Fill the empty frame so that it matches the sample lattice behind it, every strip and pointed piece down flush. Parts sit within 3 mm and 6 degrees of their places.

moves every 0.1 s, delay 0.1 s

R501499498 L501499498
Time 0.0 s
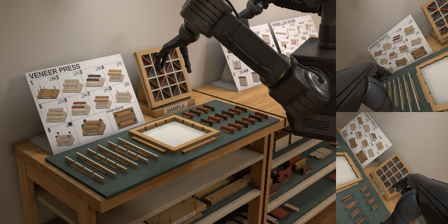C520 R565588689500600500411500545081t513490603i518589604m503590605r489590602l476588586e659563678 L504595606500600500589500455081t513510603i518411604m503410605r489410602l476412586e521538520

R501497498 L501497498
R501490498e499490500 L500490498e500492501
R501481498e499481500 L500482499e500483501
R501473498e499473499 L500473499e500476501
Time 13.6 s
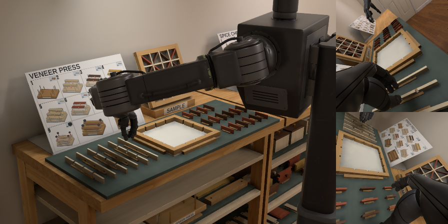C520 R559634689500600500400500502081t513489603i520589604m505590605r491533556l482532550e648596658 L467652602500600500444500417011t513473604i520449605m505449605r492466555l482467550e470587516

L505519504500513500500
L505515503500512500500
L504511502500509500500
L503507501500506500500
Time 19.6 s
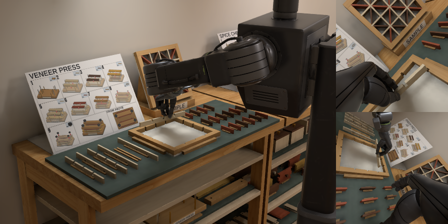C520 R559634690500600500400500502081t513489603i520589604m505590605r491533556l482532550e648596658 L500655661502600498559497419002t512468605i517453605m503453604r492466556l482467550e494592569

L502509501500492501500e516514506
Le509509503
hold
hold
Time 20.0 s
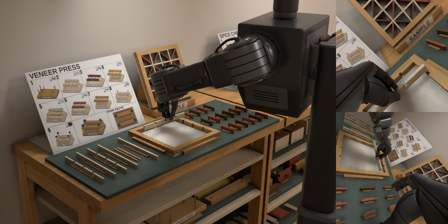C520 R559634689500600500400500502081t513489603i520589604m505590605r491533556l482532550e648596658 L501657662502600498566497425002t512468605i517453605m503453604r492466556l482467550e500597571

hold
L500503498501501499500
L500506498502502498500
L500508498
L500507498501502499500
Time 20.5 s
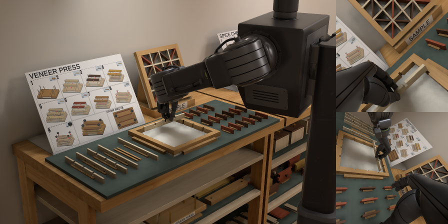C520 R559634690500600500400500502081t513489603i520589604m505590605r491533556l482532550e648596658 L501658662503600499565498424002t512468605i517453605m503453604r492466556l482467550e500598571

L500505498
L500504498
hold
L501502498
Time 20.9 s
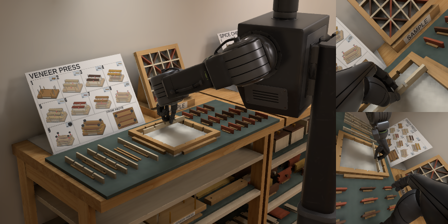C520 R559634690500600500400500502081t513489603i520589604m505590605r491533556l482532550e648596658 L501661662503600500564498423002t512468605i517453605m503453604r492466556l482467550e501599570

hold
L501501499
hold
L501501499
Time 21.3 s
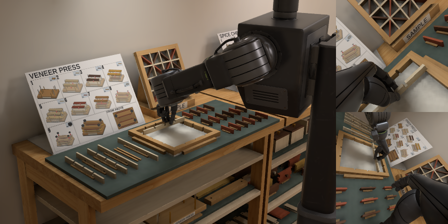C520 R559634689500600500400500502081t513489603i520589604m505590605r491533556l482532550e648596658 L501662662503600500564498423002t512468605i517453605m503453604r492466556l482467550e501600570

hold
hold
L500499498
hold
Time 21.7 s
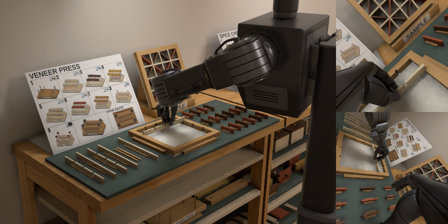C520 R559634689500600500400500502081t513489603i520589604m505590605r491533556l482532550e648596658 L501662662503600500564498423002t512468605i517453605m503453604r492466556l482467550e501600570

hold
L500501498
L500504498
L500507499
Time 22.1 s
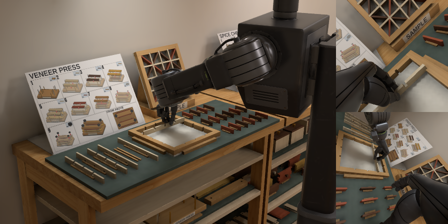C520 R559634690500600500400500502081t513489603i520589604m505590605r491533556l482532550e648596658 L501662662503600500564498423002t512468605i517453605m503453604r492466556l482467550e501600570

L500507499
L500506498
L500504498
L500503498
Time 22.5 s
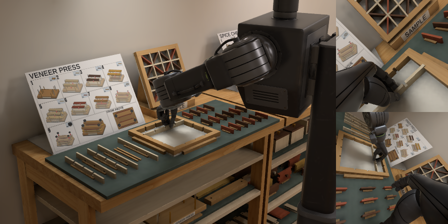C520 R559634690500600500400500502081t513489603i520589604m505590605r491533556l482532550e648596658 L501665662504600500564498423002t512468605i517453605m503453604r492466556l482467550e502601571

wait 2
Lt500498499m501503499
L501500498t500499500i500501500m500501500
Lt500501500i500499500m500499500
L502499497t500501500i500498500m499498500
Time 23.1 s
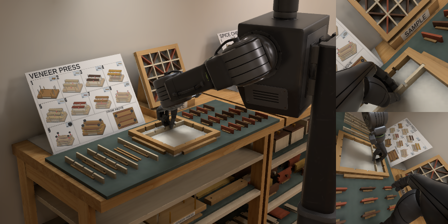C520 R559634690500600500400500502081t513489603i520589604m505590605r491533556l482532550e648596658 L501666662503600500564498423003t512469605i517452605m503453604r492466556l482467550e503601571

L501495498t500502500i500498500m500498500
L501490498t500503500i499498500m500498500
L500484497t500503500i499497500m500497500
L498480495500502500500t500503500i500498500m500498500
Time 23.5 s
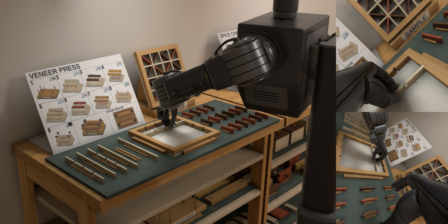C520 R559634690500600500400500502081t513489603i520589604m505590605r491533556l482532550e648596658 L501664662503600500564498423008t512471605i517450606m503451604r492466556l482467550e502601570

L493478488500507500500i502499500m501499501
L487479479500513500500m502500501
L481485469500518500500i502500500
L476492461501521500500m501500500
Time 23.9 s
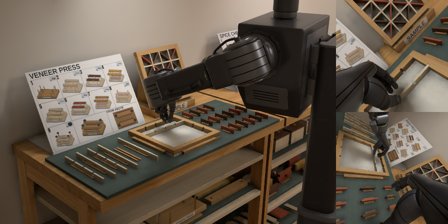C520 R559634690500600500400500502081t513489603i520589604m505590605r491533556l482532550e648596658 L498657657503600500556498418012t512473605i518448606m504449605r492466556l482467550e495599566

L473497457501523500500i501500500m501499500
L472499455500524500500
L472499455500525500500
L472500455500525500500
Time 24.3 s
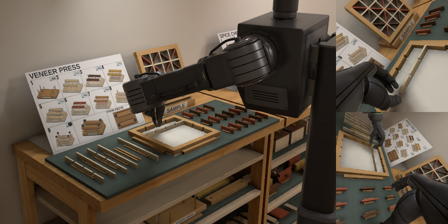C520 R559634689500600500400500502081t513489603i520589604m505590605r491533556l482532550e648596658 L489656643502600500532499405012t512473605i520448606m505448605r492466556l482467550e483597550

L471499455500525500500e478484457
L471499455500524500500e481483460
L471499454500524500500
L471499455501524500500
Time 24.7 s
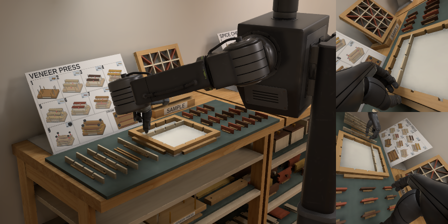C520 R559634689500600500400500502081t513489603i520589604m505590605r491533556l482532550e648596658 L479656628501600499503499400012t512473605i520448606m505448605r492466556l482467550e475593535

L471500455501525499500
L471500455501525499500
L471500455500525500500
L471501455500525500500
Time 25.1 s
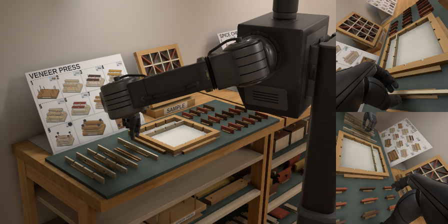C520 R559634689500600500400500502081t513489603i520589604m505590605r491533556l482532550e648596658 L469656613501600499475500403012t512473605i520448606m505448605r492466556l482467550e472591522

L471504455500525500500
L472508456501524500500
L475510460501524500500e502504495
L478511464500524500500
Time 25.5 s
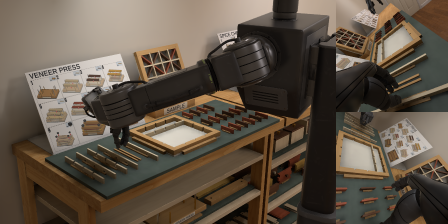C520 R559634689500600500400500502081t513489603i520589604m505590605r491533556l482532550e648596658 L459658598500600500448500415012t512473605i520448606m505448605r492466556l482467550e472593515

L483508474500521500500
L489507482500516500500
L494504490
L498502495500504500500
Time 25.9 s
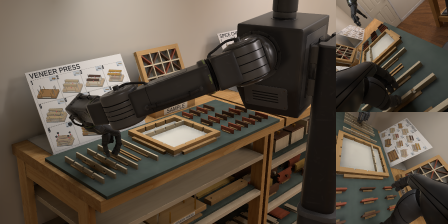C520 R559634689500600500400500502081t513489603i520589604m505590605r491533556l482532550e648596658 L454661590500600500429500429012t512473605i520448606m505448605r492466556l482467550e473594516

hold
hold
hold
L501507498500500501500
L501514498
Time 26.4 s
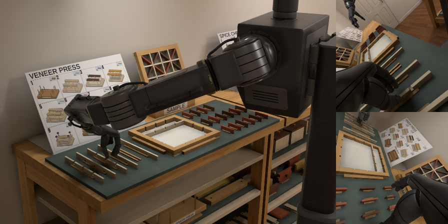C520 R559634689500600500400500502081t513489603i520589604m505590605r491533556l482532550e648596658 L453661589500600500428500431012t512473605i520448606m505448605r492466556l482467550e473595516

L501517498
L500513499
L500508499
hold
